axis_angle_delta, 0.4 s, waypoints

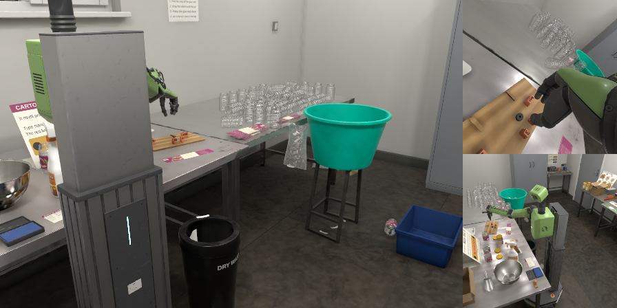R 505 -692 161, -3 -1 -100, 8 -100 1, 31, tips 15 24 124, 24 70 125, 6 70 125, -10 40 66. Base. Camera -1033 504 614, 64 -69 -33, -73 -68 -1

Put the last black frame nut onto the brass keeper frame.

position: -0.1 -0.4 -7.5; rotation: 0.00 0.13 0.99 0.4; gripper: 3.1; thumb: 0.0 0.0 0.0; index: 0.0 -0.1 0.0; ring: 0.0 0.0 0.0
base: 0.0 0.0 0.0
